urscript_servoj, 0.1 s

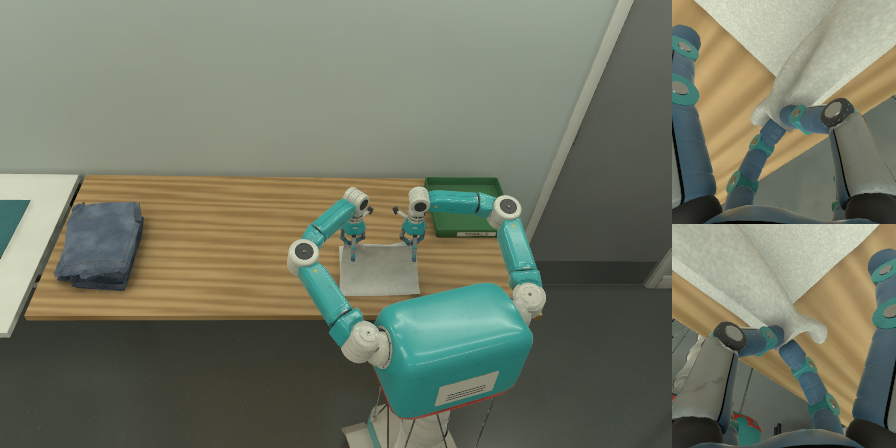R joints 105 38 -75 88 -73 93 -2, 461 -66 171, -1 -1 -100, -27 -96 1, 0, tips 0 -8 121, 75 0 121, 0 4 118, -83 0 119. L joints 101 45 -73 81 -77 96 -47, 517 142 172, 0 0 -100, -27 -96 0, 0, tips 0 5 119, 75 0 122, 0 -7 119, -76 0 122. Torso joints 356. Base. Camera -747 661 1643, 66 -24 -71, -30 -95 4
servoj([1.8329, 0.6647, -1.3115, 1.5397, -1.2819, 1.6256, -0.0312]) # right
rq_move(255) # right
set_thumb([0.000, -0.008, 0.121]) # right
set_index([0.075, 0.000, 0.121]) # right
set_middle([0.000, 0.004, 0.118]) # right
set_ring([-0.083, 0.000, 0.119]) # right
servoj([1.7545, 0.7814, -1.2823, 1.4208, -1.3453, 1.6717, -0.8180]) # left
rq_move(255) # left
set_thumb([0.000, 0.005, 0.119]) # left
set_index([0.075, 0.000, 0.122]) # left
set_middle([0.000, -0.007, 0.119]) # left
set_ring([-0.076, 0.000, 0.122]) # left
set_torso([0.356])
set_base([0.000, 0.000, 0.0000])

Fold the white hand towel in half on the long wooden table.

servoj([1.8091, 0.6528, -1.3260, 1.4930, -1.3093, 1.6130, -0.0782]) # right
set_thumb([0.000, 0.016, 0.100]) # right
set_index([0.076, 0.000, 0.122]) # right
set_middle([0.000, -0.026, 0.088]) # right
set_ring([-0.085, 0.000, 0.117]) # right
servoj([1.7406, 0.7405, -1.2960, 1.3502, -1.3704, 1.6540, -0.8579]) # left
set_thumb([0.000, -0.016, 0.101]) # left
set_middle([0.000, 0.024, 0.088]) # left
set_base([0.000, 0.000, 0.0003])
